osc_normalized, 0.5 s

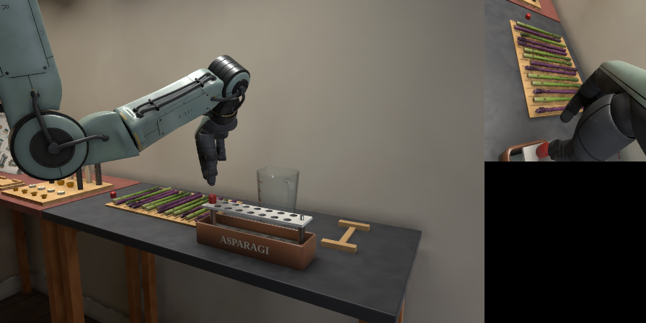R 510 -21 163, 4 2 -100, 61 79 4, 16, tips 19 32 149, 21 81 150, 8 52 89, -13 49 79. Base. Camera -129 -569 354, 80 56 -18, 57 -82 0

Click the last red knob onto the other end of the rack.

[0.132, 0.655, 0.034, -0.005, 0.026, -0.114, 0.73, 0.000, 0.000, 0.000, 0.000, 0.000, 0.000, 0.000, 0.000, 0.000, 0.000, 0.000, 0.000, 0.000, 0.000, 0.000]
